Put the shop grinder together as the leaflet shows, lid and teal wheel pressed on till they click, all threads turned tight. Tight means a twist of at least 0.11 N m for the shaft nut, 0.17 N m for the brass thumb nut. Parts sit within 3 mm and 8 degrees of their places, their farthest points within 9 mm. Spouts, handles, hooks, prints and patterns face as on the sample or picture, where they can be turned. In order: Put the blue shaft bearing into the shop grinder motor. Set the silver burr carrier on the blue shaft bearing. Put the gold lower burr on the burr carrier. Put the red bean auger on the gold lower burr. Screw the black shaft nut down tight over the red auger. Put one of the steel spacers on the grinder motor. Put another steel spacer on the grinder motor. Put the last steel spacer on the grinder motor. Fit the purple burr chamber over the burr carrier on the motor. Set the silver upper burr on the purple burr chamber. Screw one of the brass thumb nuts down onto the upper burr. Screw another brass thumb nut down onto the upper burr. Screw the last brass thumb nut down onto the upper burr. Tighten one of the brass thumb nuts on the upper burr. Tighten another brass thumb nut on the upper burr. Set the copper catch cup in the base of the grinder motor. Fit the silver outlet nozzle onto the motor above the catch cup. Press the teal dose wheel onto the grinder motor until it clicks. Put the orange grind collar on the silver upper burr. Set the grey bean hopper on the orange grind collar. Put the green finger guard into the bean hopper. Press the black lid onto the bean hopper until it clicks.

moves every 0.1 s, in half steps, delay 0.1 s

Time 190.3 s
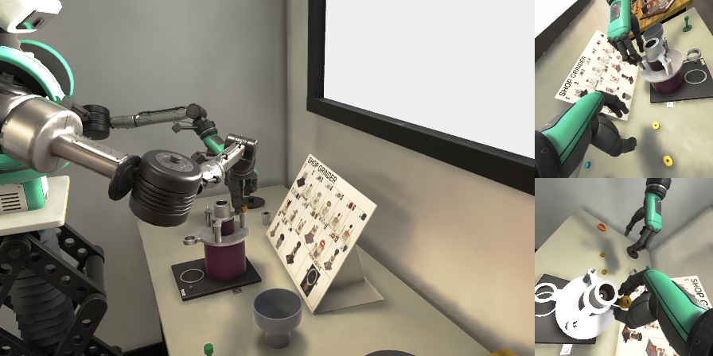C520 R479615503500600500491500600027t517529624i524568625m507574627r490540565l479539558e460558399 L461612556500600499421501561047t515485624i524422625m506422625r490460566l479461560e361570574

R534500513m499492498
R518500537i498495499m499494498e509494545
R495500543i498493499m500499500
R475500523i500498499m500501500l500500501
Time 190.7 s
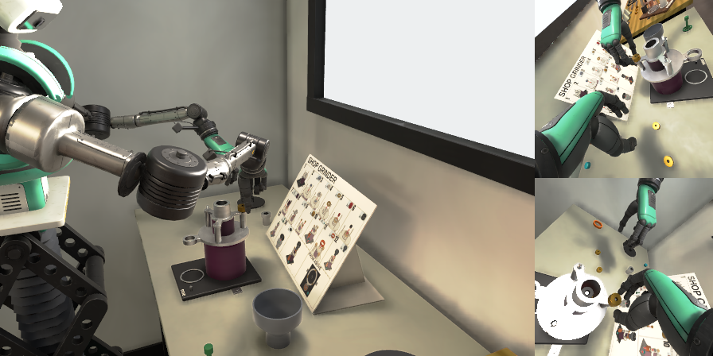C520 R484615508499600500492500600026t515526624i524568625m506566625r490540565l479539559e461558404 L462612555500600500421500561047t515485624i524422625m506422625r490460566l479461560e361570574

R465500504r500500501
R459500499t503504500i500501500
R464500487t506506500m500501500
R479498463t508510500
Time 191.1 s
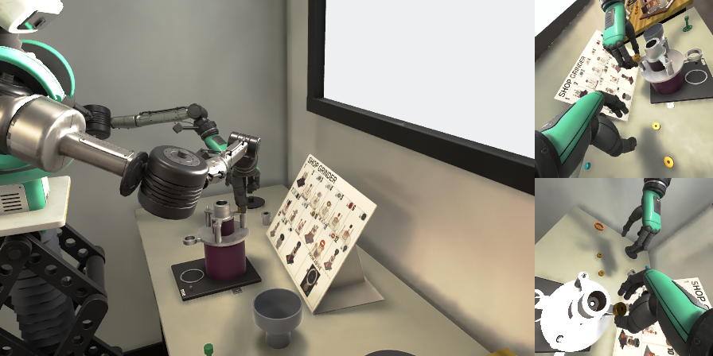C520 R478615508500600499492501600034t511518625i524567625m506567625r490540566l479539559e461558405 L462612555500600500421500561047t515485624i524422625m506422625r490460566l479461560e362570574

R502498457t505509499
R523500473t501501500
R536502492499500502500t498499500
R544502498t498498500m500493499
